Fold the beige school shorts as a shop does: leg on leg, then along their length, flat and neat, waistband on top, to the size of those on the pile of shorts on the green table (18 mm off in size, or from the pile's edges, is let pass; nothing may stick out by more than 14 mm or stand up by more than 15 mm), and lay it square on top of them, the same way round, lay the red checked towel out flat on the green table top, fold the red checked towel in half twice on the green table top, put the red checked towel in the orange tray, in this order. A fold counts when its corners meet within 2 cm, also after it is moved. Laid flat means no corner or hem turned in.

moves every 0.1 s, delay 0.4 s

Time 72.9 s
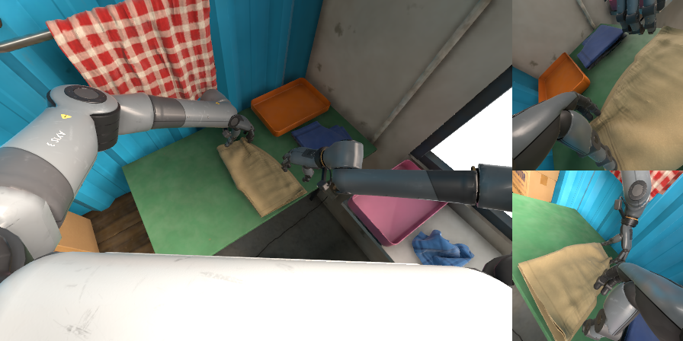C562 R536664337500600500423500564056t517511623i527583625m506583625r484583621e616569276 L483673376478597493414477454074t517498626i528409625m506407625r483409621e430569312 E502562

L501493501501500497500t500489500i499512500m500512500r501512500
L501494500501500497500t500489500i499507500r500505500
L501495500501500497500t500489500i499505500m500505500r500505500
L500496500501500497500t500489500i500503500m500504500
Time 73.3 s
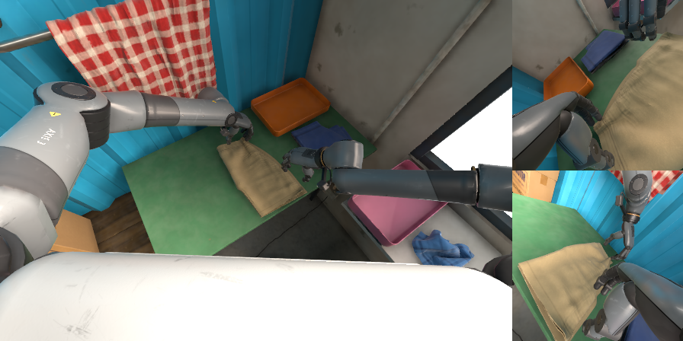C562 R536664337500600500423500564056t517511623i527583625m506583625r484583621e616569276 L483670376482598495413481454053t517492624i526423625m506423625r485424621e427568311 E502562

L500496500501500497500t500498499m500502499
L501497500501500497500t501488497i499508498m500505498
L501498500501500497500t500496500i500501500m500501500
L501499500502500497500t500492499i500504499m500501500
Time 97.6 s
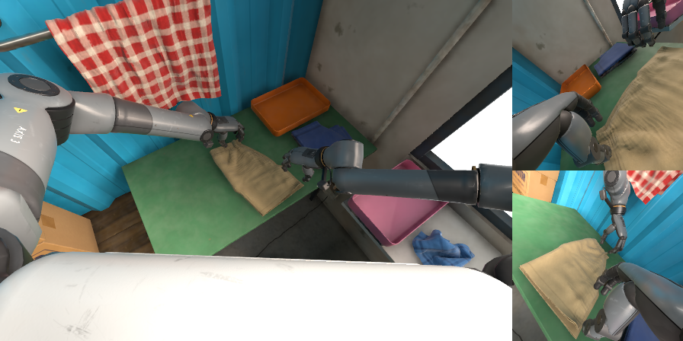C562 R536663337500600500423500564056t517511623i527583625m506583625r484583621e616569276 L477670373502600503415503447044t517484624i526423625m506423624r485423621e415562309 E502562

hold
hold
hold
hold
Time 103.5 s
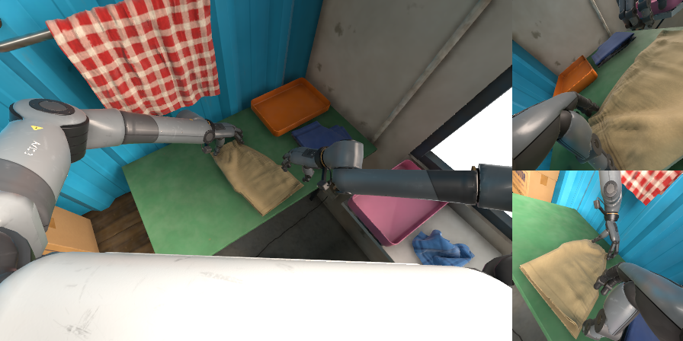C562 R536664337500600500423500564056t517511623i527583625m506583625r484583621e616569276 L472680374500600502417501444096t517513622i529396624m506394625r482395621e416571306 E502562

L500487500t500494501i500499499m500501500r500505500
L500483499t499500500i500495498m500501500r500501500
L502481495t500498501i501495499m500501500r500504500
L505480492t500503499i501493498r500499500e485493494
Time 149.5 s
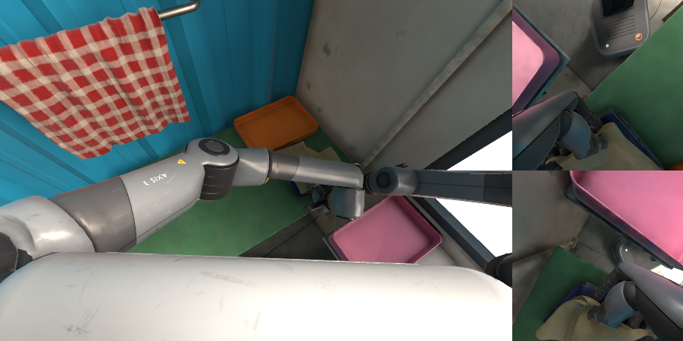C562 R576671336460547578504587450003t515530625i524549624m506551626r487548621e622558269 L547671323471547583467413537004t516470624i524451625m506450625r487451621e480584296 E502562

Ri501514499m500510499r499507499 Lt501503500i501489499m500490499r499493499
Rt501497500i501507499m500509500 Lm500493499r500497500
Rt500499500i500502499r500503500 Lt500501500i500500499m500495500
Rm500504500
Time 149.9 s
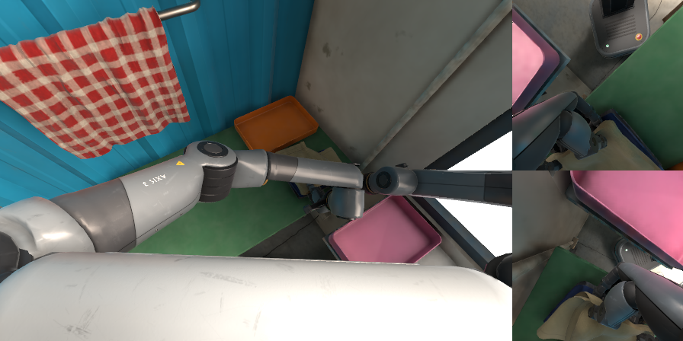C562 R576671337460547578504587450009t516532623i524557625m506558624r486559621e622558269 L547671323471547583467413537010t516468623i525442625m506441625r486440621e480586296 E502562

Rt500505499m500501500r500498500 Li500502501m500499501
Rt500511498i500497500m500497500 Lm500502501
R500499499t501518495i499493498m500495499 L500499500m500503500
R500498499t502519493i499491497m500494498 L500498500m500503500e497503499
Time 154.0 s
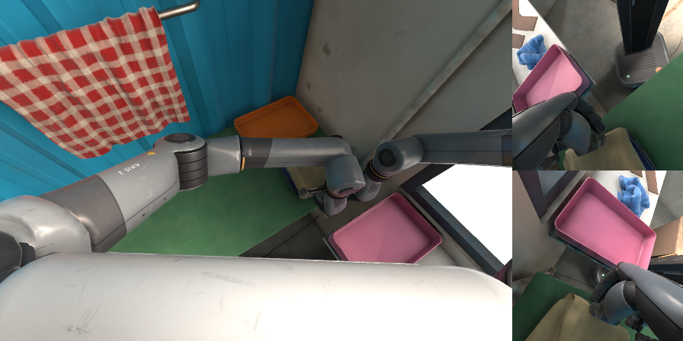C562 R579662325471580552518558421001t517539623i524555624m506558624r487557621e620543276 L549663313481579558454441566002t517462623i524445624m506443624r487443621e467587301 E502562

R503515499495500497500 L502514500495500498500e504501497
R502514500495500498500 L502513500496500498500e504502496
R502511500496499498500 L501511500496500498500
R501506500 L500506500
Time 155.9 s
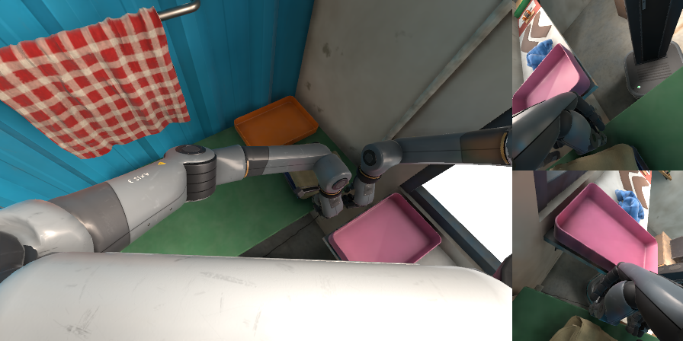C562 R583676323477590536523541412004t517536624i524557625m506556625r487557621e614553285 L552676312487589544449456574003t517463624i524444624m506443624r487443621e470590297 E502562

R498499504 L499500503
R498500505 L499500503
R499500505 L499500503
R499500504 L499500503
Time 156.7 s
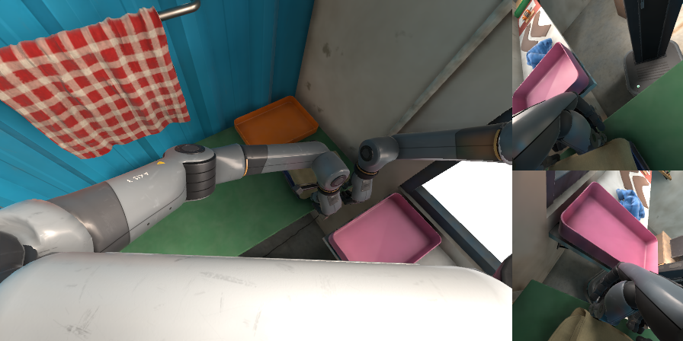C562 R581676326477590536523541412004t517536624i524557625m506556625r487557621e612554286 L551676314487589544449456574003t517463624i524444624m506443624r487443621e470590297 E502562

R499500503
L499500501
hold
hold
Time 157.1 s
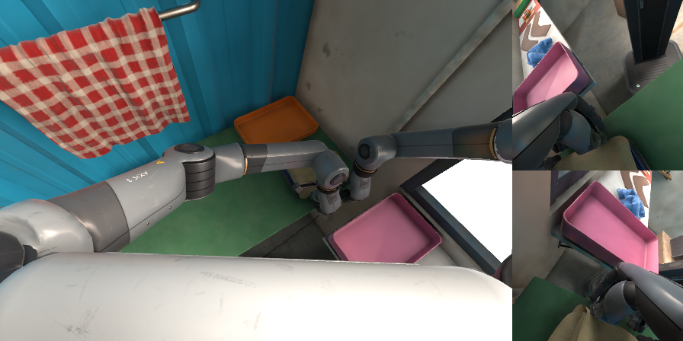C562 R581676328477590536523541412003t517537624i524557625m506556625r487557621e612555287 L551676315487589544449456574003t517463624i524444624m506443624r487443621e470590298 E502562

hold
R499499501t500500499
L499500501
R498500502 L499500502
R498500503t499500500 L499500502
R499500504 L499500502
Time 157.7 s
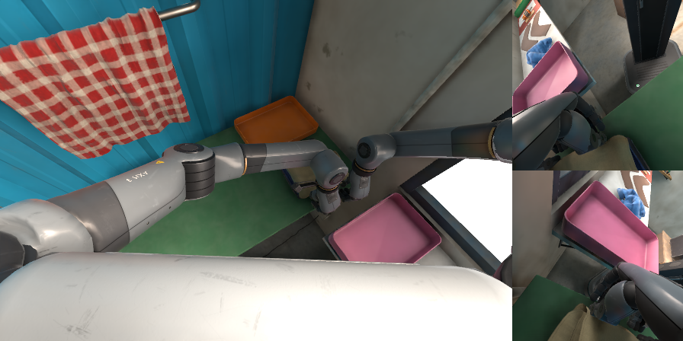C562 R580676328477590536523541412003t517537624i524557625m506556625r487557621e611555288 L550676316487589544449456574003t517463624i524444624m506443624r487443621e470590298 E502562

R499500504 L499500502
R499500503 L499500502
R498500502t500499501 L499500502t500500499
R498500502 L499500502
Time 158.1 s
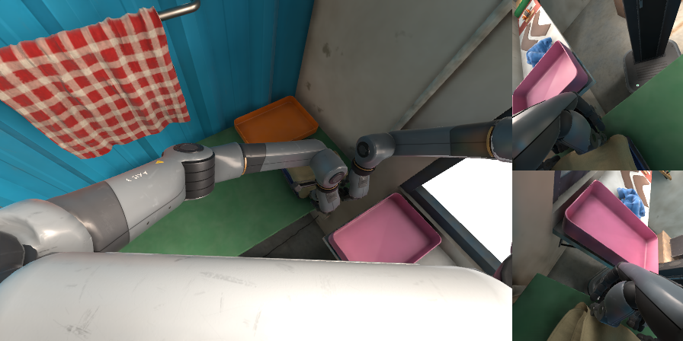C562 R580676329477590536523541412003t517537623i524557625m506556625r487557621e611555288 L550676316487589544449456574003t517463624i524444624m506443624r487443621e470590298 E502562

R499500502t500498501
L499500501
hold
Lt500501501
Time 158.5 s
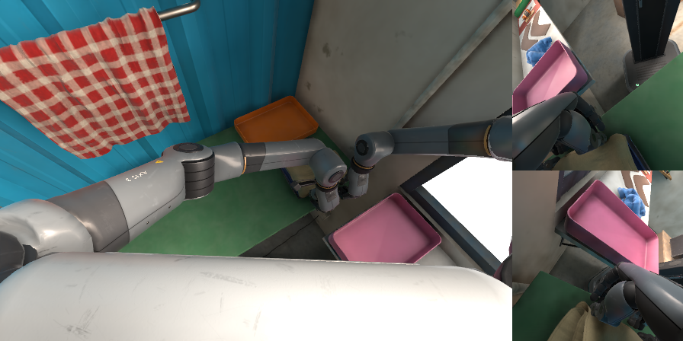C562 R579676330477590536523541412002t516538623i524557625m506556625r487557621e610556289 L550676317487589544449456574003t517463624i524444624m506443624r487443621e469589298 E502562

hold
hold
Rt500498500
hold
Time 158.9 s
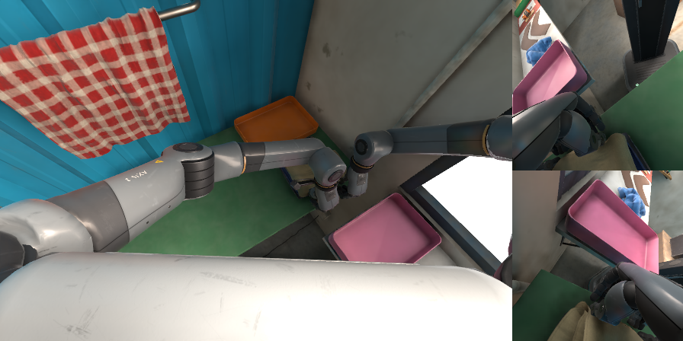C562 R579676331477590536523541412003t517537624i524557625m506556625r487557621e610556289 L550676318487589544449456574003t517463623i524444624m506443624r487443621e469589298 E502562

hold
Lt500501500
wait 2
R501499498 L501499499
R501499496t501499501 L501499497
R501499495 L501499496
R502499495 L501499496
R502498496t500501500 L501498496
R502497496 L501497497t500499500
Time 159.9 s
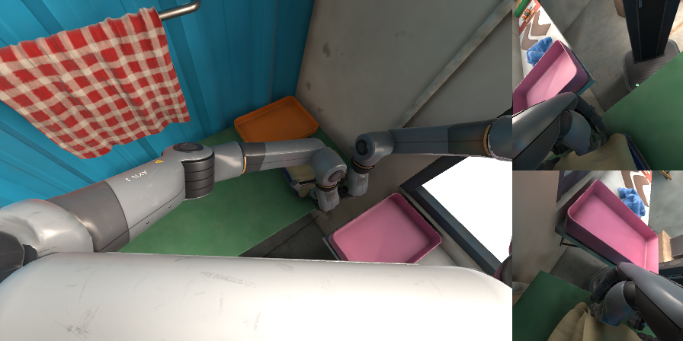C562 R580676330477590536523541412004t517536624i524557625m506556625r487557621e610556288 L550676317487589544449456574003t517463624i524444624m506443624r487443621e470589298 E502562

R502492496 L501492498
R501486497 L501486497e497492508
R501483497e504486497 L501483496e498488511
R501483498 L501483497e498489509
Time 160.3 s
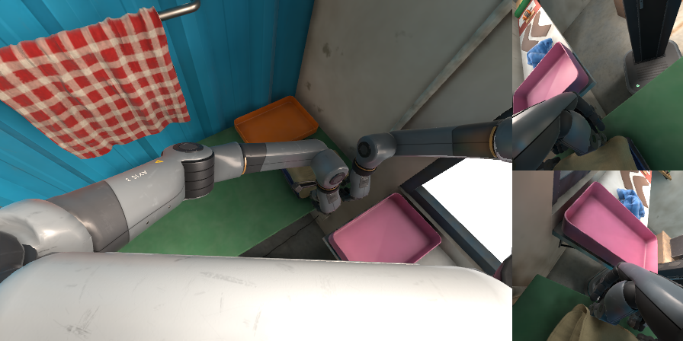C562 R580675328477590536523541412004t517536624i524557625m506556625r487557621e611555287 L550675315487589544449456574004t517464624i524444624m506443624r487443621e469589298 E502562

R500484501 L500484500
R498484503501500501500 L499483503501500501500
R498481505502500501500 L498480505502500501500
R497477506502500501500 L497478506502500501500
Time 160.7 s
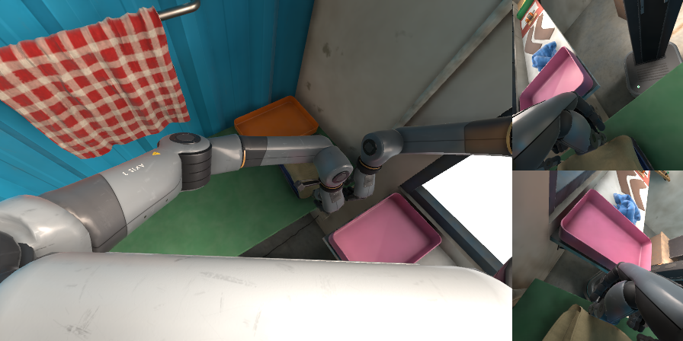C562 R581669327477590536523541412003t517537624i524557625m506556625r487557621e613550286 L551669314487589544449456574003t517463624i524444624m506443624r487443621e468586301 E502562

R497475506502500501500 L497476506502500501500
R497475506502500501500 L497474506503500501500
R497475507502500501500 L497475506503500501500
R497476506502500501500 L497477506502500502500
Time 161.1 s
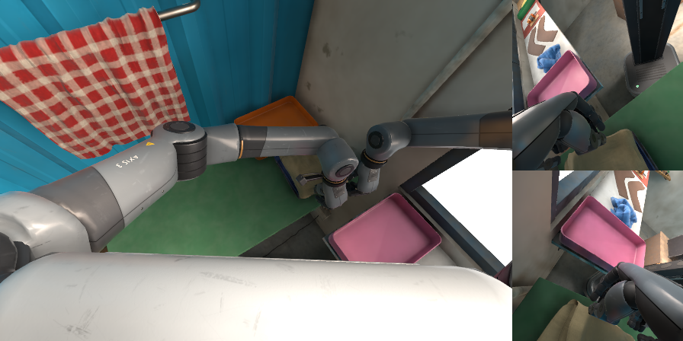C562 R580661328476589538523543413003t517537624i524557625m506556625r487557621e615545283 L550661316486588546450454573003t517463624i524444624m506443624r487443621e467582304 E502562

R498480505502500501500 L498480506502499502500
R498484505502500501500 L498484504
R499491502 L499491502501500500500
hold
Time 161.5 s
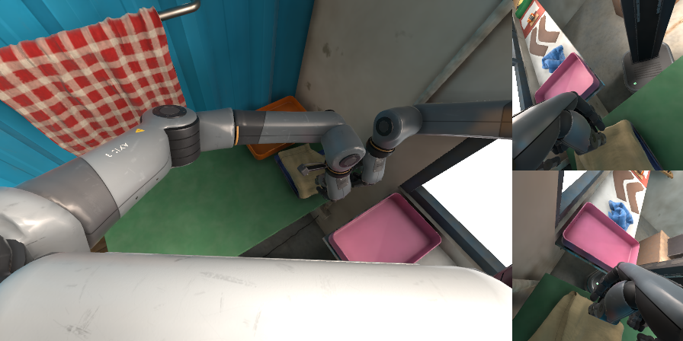C562 R579650331475588541522546414003t517537624i524557625m506556625r487557621e617539280 L549650319485586549450450571003t517463624i524444624m506443624r487443621e464576308 E502562

hold
L500500500
Rt500499499i500502500m500502500r500502500 L500500500t500503500i500497500m500497500r500498500
R499503500t500493499i501507500m500508500r499508500 L500503500499500500500t500509500i501491500m500491500r499492500
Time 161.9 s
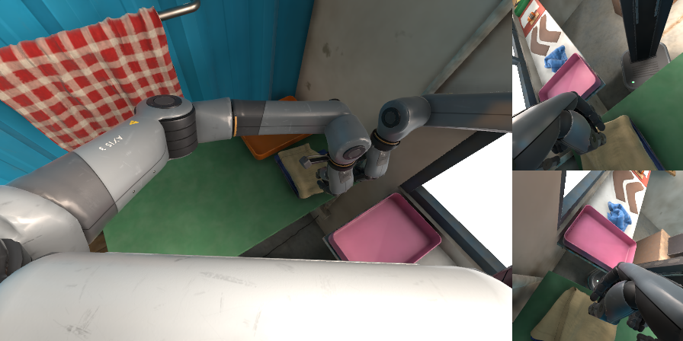C562 R579644333474587543522548415003t517537624i524557625m506556625r487557621e619536278 L548645320484585551451448570003t517463624i524444624m506443624r487443621e464573310 E502562

R499506500499500500500t499487500i501512500m500513500r499511500 L500506500t500514500i501486500m500487500r499492499
R499509500498501499500t500483500i502516500m500516500r499515500 L500508500498501499500t500517500i502483500m500487500r499489500
R498510500498501499500t500482500i502517500m500517500r499516500 L500510501497501499500t500518500i502483500m500485500r499486500
R498511500498500499500t500485500i501514500m500514500 L500511501497500499500t500514500i501487500m500486500
R498512500498500499500i501509500r499510500 L500512501498500499500r499488500
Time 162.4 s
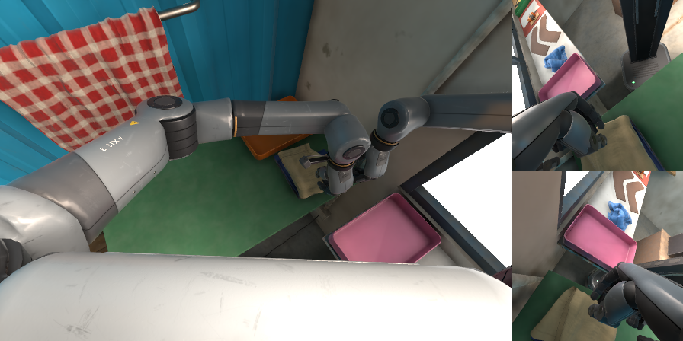C562 R578645333474587543522548415011t517533623i525561625m506561625r486561621e618536278 L549645320484585550451449570013t517468624i525438624m506438624r486438621e464573310 E502562

R498513499498501499500t500496500 L500513501498501498500
R497513500498501499500 L500513500497501498500
R498513500497501499500e493506510 L500513500497501499500
R498513500497500498500 L500513501497501499500r500499500
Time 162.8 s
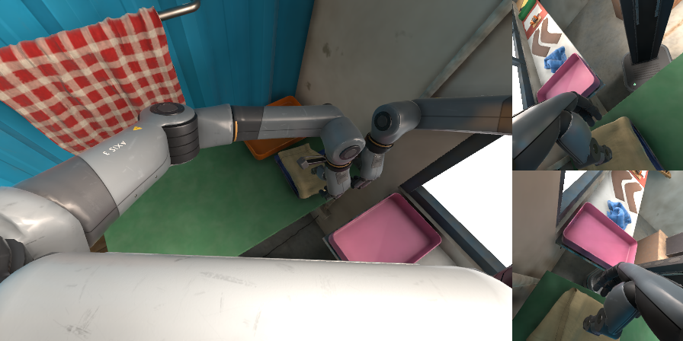C562 R578650333475588540522545413051t517513624i527580625m506581625r485579621e617539281 L549650320485587547450452573052t517487624i527419625m506420624r485423621e464576309 E502562

R498513500498500498500 L500514502497500498500
R498513499498501499500 L500513501497500498500
R498513499497501499500 L500513500497501499500
R497512500 L500512500497501499500
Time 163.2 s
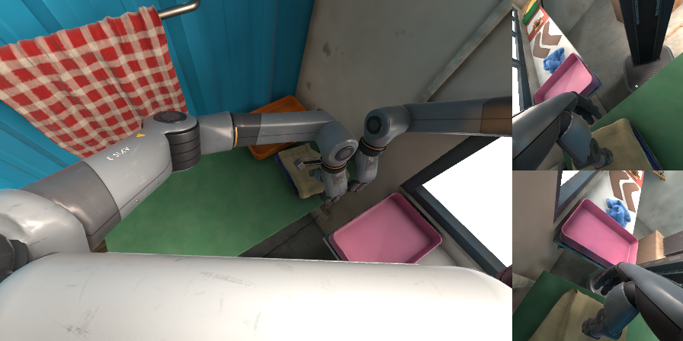C562 R577655333477590537521541411055t517511624i527583625m506583625r484583621e614542285 L549655321488589543451457575056t517490624i527417625m506417624r484417621e464578307 E502562

R498511500498500499500 L500511501497500499500
R498510500498501499500 L500510501498500499500
R498509500 L500508500498501499500
R499508500499500499500 L500507500
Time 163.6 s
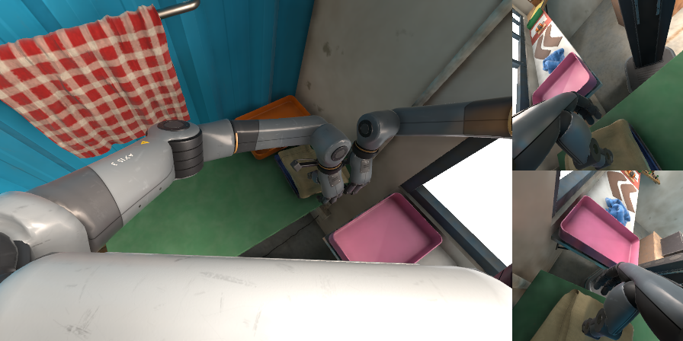C562 R576661333479592533521537410055t517511624i527583625m506583625r484583621e611546289 L549661321490591539450461578056t517490624i527417625m506417624r484417621e465582305 E502562

R500506500 L500506500499500499500
R500505500 L500506500
R500506500 L500506500
R500507500 L500507500e504498498
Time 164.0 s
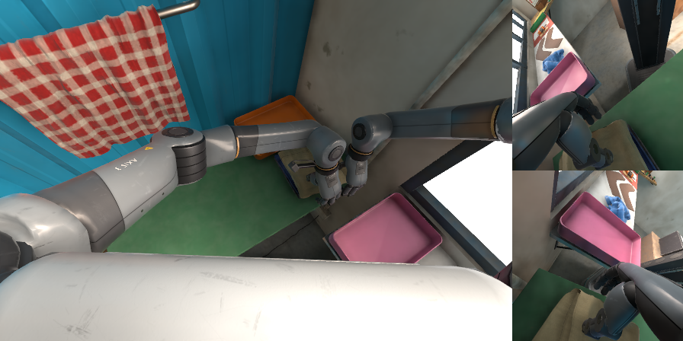C562 R575665333480593531521535409055t517511624i527583625m506583625r484583621e609549291 L549665321491593536450465579056t517490624i527417625m506417624r484417621e466584303 E502562

R500507500 L500508500e505496499
R499508500 L500508500e504498499
R499508499 L500508500
R500507500 L499507500
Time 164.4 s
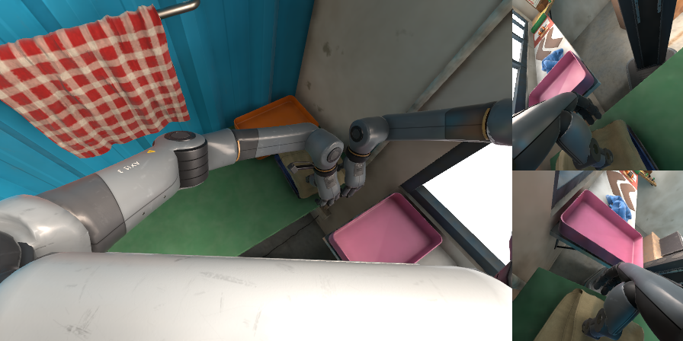C562 R575668333481593531521534409055t517511624i527583625m506583625r484583621e608551292 L549668321492593535450466579056t517490624i527417625m506417624r484417621e467586302 E502562

R500506500 L500506499
R500505499 L500505500
L500503500
R500501500
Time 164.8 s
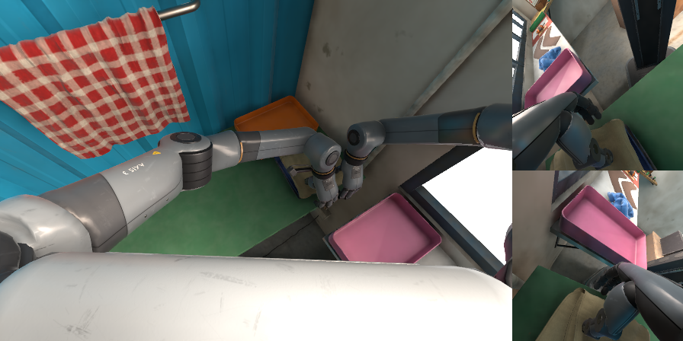C562 R575672333481593531521534409055t517511624i527583625m506583625r484583621e607554293 L549673321492593535450466579056t517490624i527417625m506417624r484417621e469586301 E502562

hold
hold
hold
R500501500 L500501500
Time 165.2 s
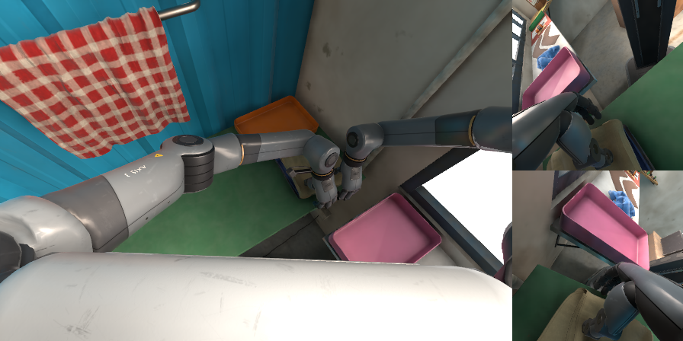C562 R575674332481593531521534409056t517510624i527583625m506583625r484583621e606556293 L549674321492593535450466579056t517490624i527417625m506417624r484417621e470587300 E502562

L500502500
R500502500
R500501499 L500501499
R500500498 L500500498
R501500498 L501500497t501499500
R502500497 L501500498
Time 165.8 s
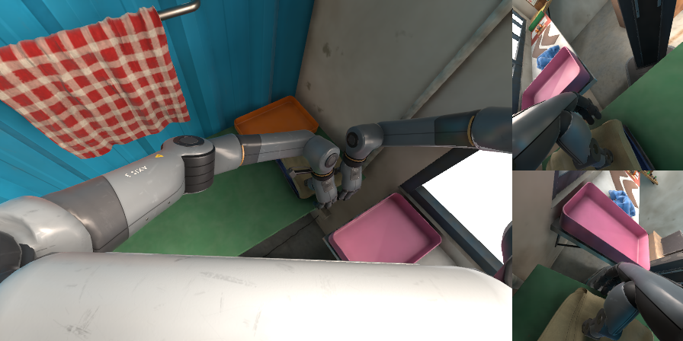C562 R575675333481593531521535409056t517510624i527583625m506583625r484583621e606556293 L549675321492593535450466579056t517490624i527417625m506417624r484417621e470587300 E502562

R502500496 L501500497
R501500497 L501500496
R501500497 L501500497
R501500497t500501499 L501500497
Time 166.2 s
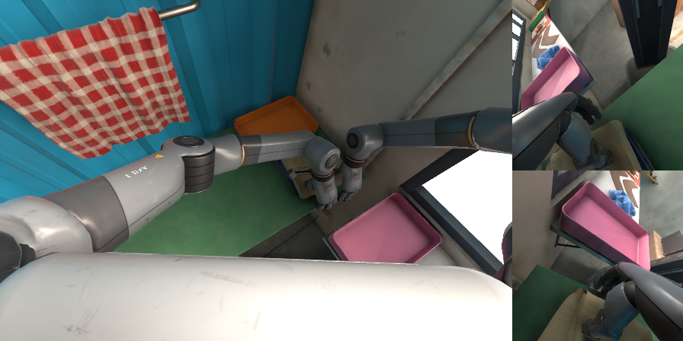C562 R576675332481593531521535409056t517510624i527583625m506583625r484583621e606556293 L550675320492593535450466579056t517490624i527417625m506417624r484417621e470587300 E502562

R501500497 L501500497
L501500498t500498500
R500500499t500501500
R500500499
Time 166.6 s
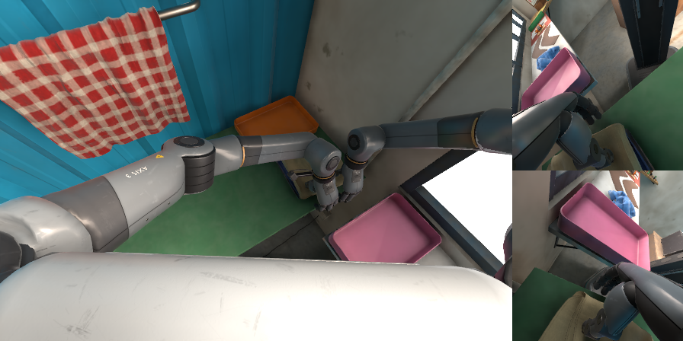C562 R576675331481593531521535409056t517510624i527583625m506583625r484583621e607556292 L550675319492593535450466579056t517490624i527417625m506417624r484417621e470587300 E502562

hold
Rt500501501
hold
R500501500 L500501500t499499499
hold
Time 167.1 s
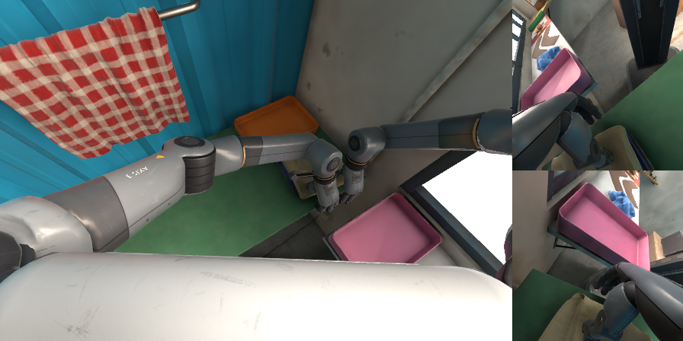C562 R576675330481593531521535409056t517510623i527583625m506583625r484583621e607555292 L550675318492593535450466579056t517489624i527417625m506417624r484417621e470587300 E502562

R500501501 L500502500t499500500
R500501501t500502500
R499502500 L500501500
L500501500t500499500
hold
L500501500t501499500
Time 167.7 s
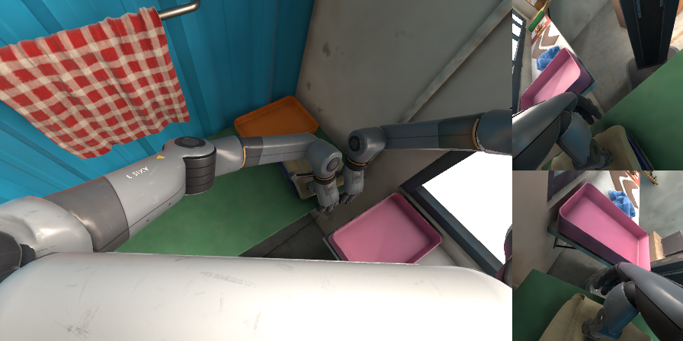C562 R576675330481593531521535409056t517510624i527583625m506583625r484583621e607556292 L550675319492593535450466579056t516489623i527417625m506417624r484417621e470587299 E502562

hold
Rt501501500
hold
R500501500499500500500
R500501501 L499501501499500500500
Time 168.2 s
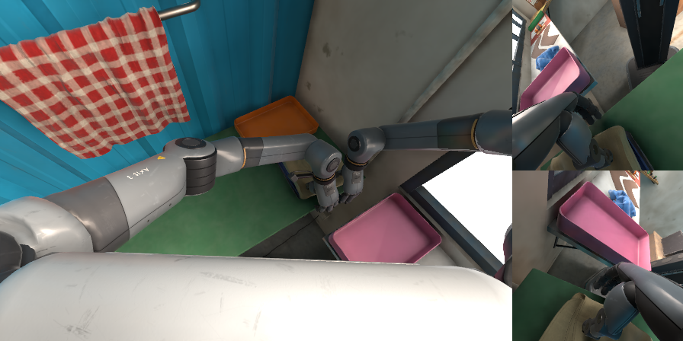C562 R576675330481593531521535409055t517511624i527583625m506583625r484583621e607556292 L550676319492593535450466579056t517489623i527417625m506417624r484417621e471587299 E502562

R500501501498500499500t500500499 L499501501498500499500
hold
R500501501498500499500 L500501501498500499500t500500501
Rt500501500
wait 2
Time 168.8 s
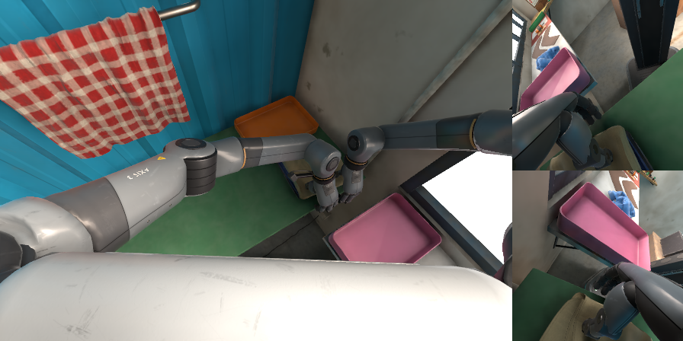C562 R576676330481594529522533408056t517511624i527583625m506583625r484583621e606557293 L550676319492594534450467580056t517489623i527417625m506417624r484417621e470588299 E502562

hold
R500501499 L500501500
Rt501502501 L500501499
R500501499 Lt501499499
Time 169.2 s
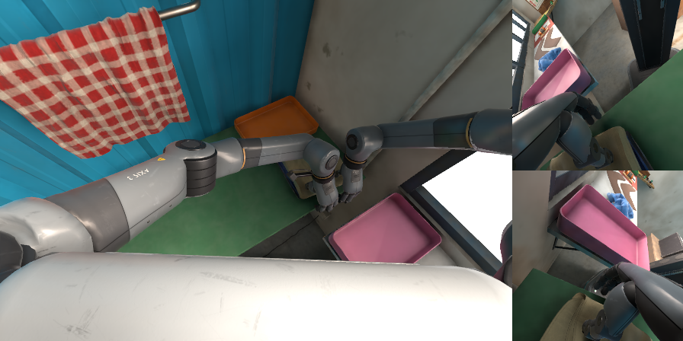C562 R576676330482594528522532408056t517510623i527583625m506583625r484583621e606557293 L550676319493594533450469580056t517490624i527417625m506417624r484417621e471588299 E502562

R501501498 L501501499
R501501497 L501500498
R501501497 L501500497
R502501498 L501500497
R502501498 L501501497
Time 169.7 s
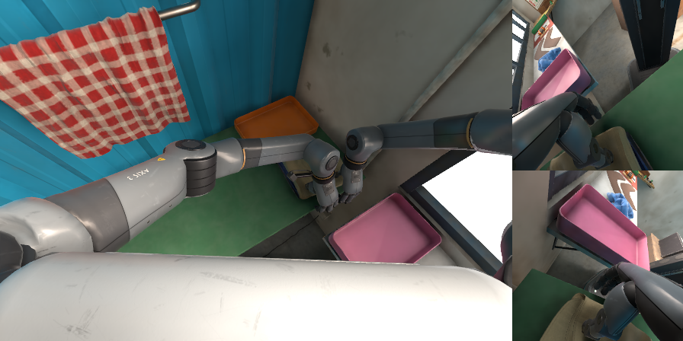C562 R576676330482594528522532408056t517510624i527583625m506583625r484583621e606557293 L550676318493594533450468580056t517490624i527417625m506417624r484417621e471588299 E502562

R501501497 L501501498t501497500
R501500497t500503500 L501500498
R501500498t500504500 L501500498
R501500499 L501500498
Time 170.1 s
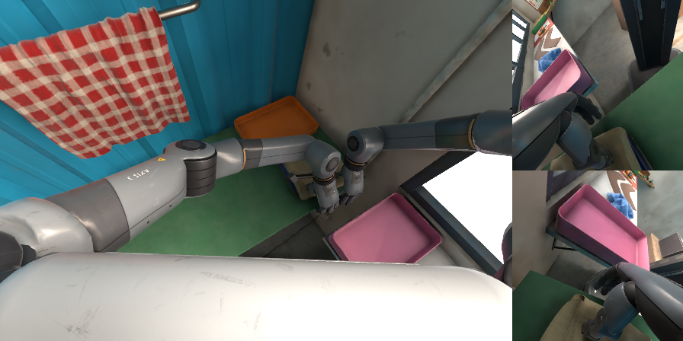C562 R577676329482594528522532408057t517509624i527583625m506583625r484583621e607557292 L551676317493594533450468580057t517491623i527417625m506417624r484417621e471588299 E502562

hold
hold
hold
Rt501502499 Lt500498501
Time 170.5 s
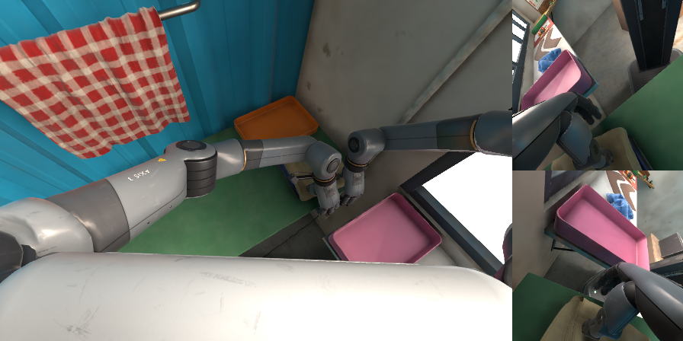C562 R577676328482594528522531408056t517510624i527583625m506583625r484583621e607556292 L551676317493594533450469580056t517490623i527417625m506417624r484417621e471588298 E502562

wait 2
Lt500498500
Rt500505500i500497500m500497500r500497500 Lt500497499i500503500m500503500r500503500
Rt500510501i499491500m500491500r501491500 Lt500492499i499509500m500509500r501509500
R500500499501500501500t500513501i499488500m500488500r501488500 L499500501501500501500t500488500i499512500m500512500r501512500
R500500500502500501500t500511500i499488500m500489500r501488500 L499500501503500501500t500488500i499511500m500511500r501511500
R500501501504500501500t501508498i500496499m500498499r501494500 L499500500504500501500t500491500i500505500m500505500r500505500
R500501501505500502500t500501500i500498500m500498500r500498500 L499501501504500502500t500497500i500503500m500503500r500503500
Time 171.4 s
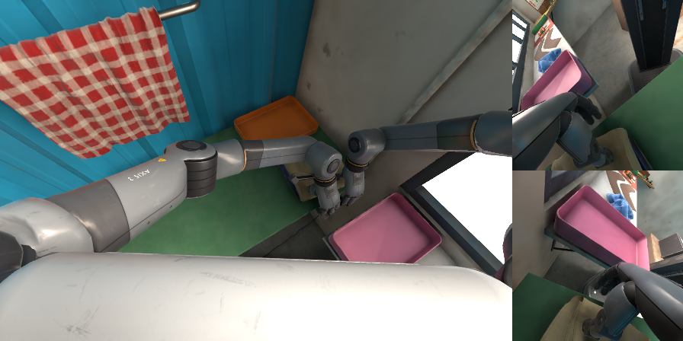C562 R577676328482594528522531408054t517512623i527582625m506582625r484583621e607556292 L551676316493594533450469580055t517489624i527418625m506418624r484417621e471588298 E502562

R500501501505501503500t500502500i500498500m500499500r500497500 L499501502505500502500t500496500
R500501501506500503500t501513497i499491498m500495499r500494500 L499501501506500503500t501496499i500502500r501506500
R500501501507500503500t500502500i500499500m500498500r500499500 L499501501507500503500t501488497i499507498m500504499r501506500
R500501501507500503500t500506499i500497500m500498500r500498500 L499500501507500503500t500496499i500502500m500501500r500502500
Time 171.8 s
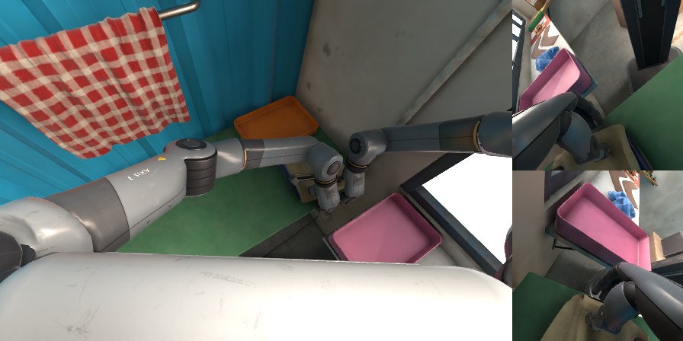C562 R577676328481593531522535409030t517523624i526569625m506570624r485569621e608556291 L551676317492593536450465579032t517478624i526430625m506430624r485430621e471588299 E502562

R500501501507500503500t500506499i500498500m500499500r500497500 L499500501507500503500t500494499i500502500m500501500r500502500
R500501501507500503500t501506499m500498500 L499500501507500503500t501494499i500502500m500501500r500502500
R500501501507500503500t501503500r500496500 L499501501507500503500t501495500i500502500
R500500500506500503500t500500501 L500501501506500502500t500498500r500503500
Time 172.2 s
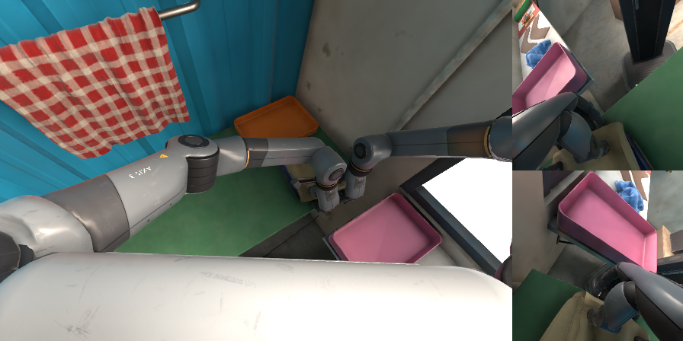C562 R577676329477589540520544412021t517529622i525564624m506567624r486565621e611555288 L550677318488589544452456576025t517474623i525434624m506432624r486435621e472586300 E502562

R500500500505500502500t500499500r500497500 L500501500505500502500t500501500e503500498
R500501500504500502500t500499500m500499500 L500500499504500502500t500501500m500501500r500503500
R500501499i500500501 L500500499503500501500e500504497
R500500500501500501500t500499500 Lt500501500i500499500
